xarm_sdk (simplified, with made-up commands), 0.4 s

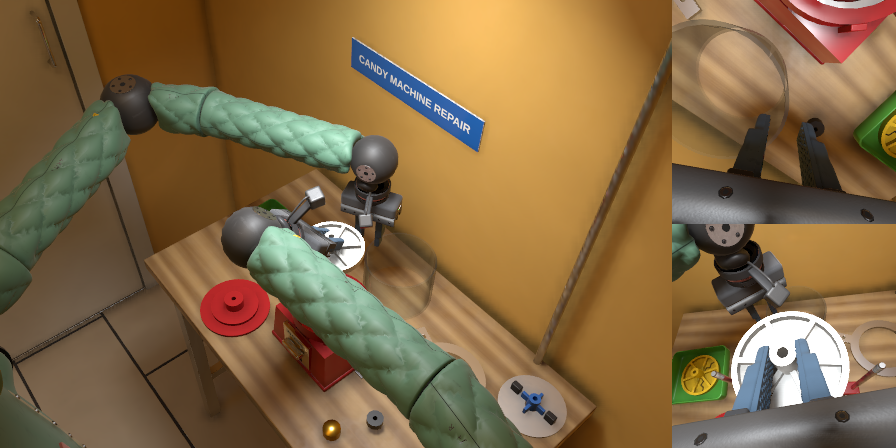R 665 -6 309, 76 10 -64, 14 -99 1, 22. L 824 62 148, 0 0 -100, -46 89 0, 28. Base. Camera 206 -578 1121, 44 53 -73, 77 -63 1
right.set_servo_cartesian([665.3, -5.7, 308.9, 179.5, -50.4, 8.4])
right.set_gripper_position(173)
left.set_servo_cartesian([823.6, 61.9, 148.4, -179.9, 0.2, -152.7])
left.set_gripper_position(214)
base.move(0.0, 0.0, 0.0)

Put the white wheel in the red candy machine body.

right.set_servo_cartesian([664.6, -6.2, 249.4, 179.5, -50.5, 8.4])
right.set_gripper_position(83)
left.set_servo_cartesian([823.8, 61.9, 148.3, -180.0, 0.2, -152.7])
